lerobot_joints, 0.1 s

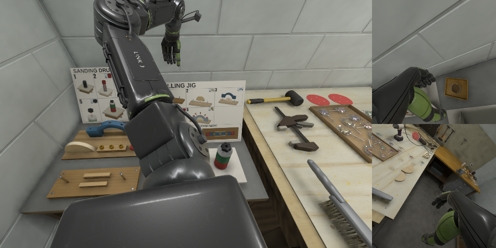R joints 149 39 -99 112 -74 95 -100, 370 -135 414, -1 -1 -100, 98 -19 -1, 70, tips 15 4 125, 24 90 125, 6 89 125, -10 40 66, -21 39 60. L joints 37 125 -59 63 103 -74 49, 107 794 254, 3 -24 -97, 18 -95 24, 70, tips 15 -4 124, 21 -90 125, 4 -89 125, -13 -90 122, -27 -90 109. Torso joints 463. Base. Head 80 45. Camera 35 84 535, 12 70 -71, 98 -17 0
{"right_j1.pos": 149.1, "right_j2.pos": 39.0, "right_j3.pos": -98.7, "right_j4.pos": 111.6, "right_j5.pos": -73.6, "right_j6.pos": 95.4, "right_j7.pos": -100.3, "right_grip.pos": 73, "right_thumb_x.pos": 15.1, "right_thumb_y.pos": 4.2, "right_thumb_z.pos": 124.5, "right_index_x.pos": 24.2, "right_index_y.pos": 89.6, "right_index_z.pos": 125.5, "right_middle_x.pos": 6.2, "right_middle_y.pos": 89.5, "right_middle_z.pos": 125.3, "right_ring_x.pos": -9.8, "right_ring_y.pos": 40.1, "right_ring_z.pos": 65.8, "right_little_x.pos": -21.4, "right_little_y.pos": 38.7, "right_little_z.pos": 59.7, "left_j1.pos": 37.2, "left_j2.pos": 125.2, "left_j3.pos": -58.6, "left_j4.pos": 63.3, "left_j5.pos": 103.3, "left_j6.pos": -74.5, "left_j7.pos": 49.2, "left_grip.pos": 73, "left_thumb_x.pos": 14.9, "left_thumb_y.pos": -4.4, "left_thumb_z.pos": 124.3, "left_index_x.pos": 21.3, "left_index_y.pos": -89.6, "left_index_z.pos": 125.1, "left_middle_x.pos": 4.1, "left_middle_y.pos": -88.9, "left_middle_z.pos": 125.1, "left_ring_x.pos": -12.5, "left_ring_y.pos": -89.6, "left_ring_z.pos": 121.6, "left_little_x.pos": -27.3, "left_little_y.pos": -89.8, "left_little_z.pos": 109.0, "t1.pos": 463.2, "forward.pos": 0.0, "left.pos": 0.0, "turn_left.pos": 0.0, "pan.pos": 80.1, "tilt.pos": 44.9}

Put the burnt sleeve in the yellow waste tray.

{"right_j1.pos": 149.1, "right_j2.pos": 39.0, "right_j3.pos": -98.6, "right_j4.pos": 111.5, "right_j5.pos": -73.5, "right_j6.pos": 95.5, "right_j7.pos": -100.4, "right_grip.pos": 73, "right_thumb_x.pos": 14.4, "right_thumb_y.pos": 4.6, "right_thumb_z.pos": 124.1, "right_index_x.pos": 24.3, "right_index_y.pos": 89.6, "right_index_z.pos": 125.7, "right_middle_x.pos": 6.3, "right_middle_y.pos": 89.5, "right_middle_z.pos": 125.3, "right_ring_x.pos": -9.9, "right_ring_y.pos": 40.1, "right_ring_z.pos": 65.5, "right_little_x.pos": -20.8, "right_little_y.pos": 38.6, "right_little_z.pos": 59.7, "left_j1.pos": 36.7, "left_j2.pos": 132.0, "left_j3.pos": -56.5, "left_j4.pos": 70.7, "left_j5.pos": 102.9, "left_j6.pos": -73.5, "left_j7.pos": 49.9, "left_grip.pos": 73, "left_thumb_x.pos": 14.9, "left_thumb_y.pos": -4.7, "left_thumb_z.pos": 124.3, "left_index_x.pos": 21.3, "left_index_y.pos": -89.7, "left_index_z.pos": 125.0, "left_middle_x.pos": 4.1, "left_middle_y.pos": -89.1, "left_middle_z.pos": 125.0, "left_ring_x.pos": -12.5, "left_ring_y.pos": -89.7, "left_ring_z.pos": 121.6, "left_little_x.pos": -27.5, "left_little_y.pos": -91.2, "left_little_z.pos": 108.5, "t1.pos": 462.6, "forward.pos": 0.0, "left.pos": 0.1, "turn_left.pos": 0.0, "pan.pos": 80.0, "tilt.pos": 45.0}
